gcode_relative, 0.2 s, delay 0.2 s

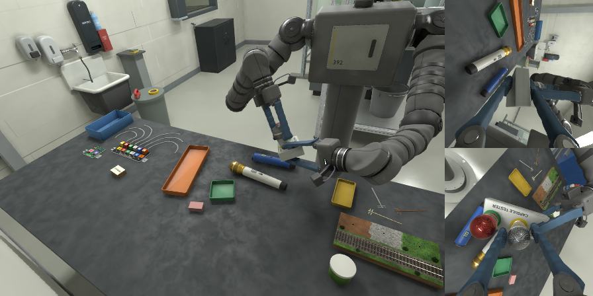R 491 -179 208, 29 43 -85, 63 58 51, 55. L 544 -141 181, -40 -84 -37, -21 -31 93, 30. Camera 1146 -48 661, -70 -39 -60, -41 91 -11

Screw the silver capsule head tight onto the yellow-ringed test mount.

T1 G91 G1 X-0.1 Y-0.5 Z-0.2 A5.0 B10.2 C-17.7 S34.7
T2 G91 G1 X0.0 Y0.0 Z0.0 A0.0 B0.0 C0.0 S19.3
